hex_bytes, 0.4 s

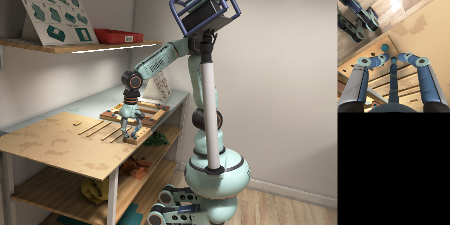R -130 490 1135, 1 100 0, -98 1 -22, 22, tips 0 -19 147, 16 10 146, -16 10 146. Base. Camera 534, 4 31 95, 99 -12 0

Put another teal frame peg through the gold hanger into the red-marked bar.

800800800800800800E768008447FD7D87E48008297E57FF800800800
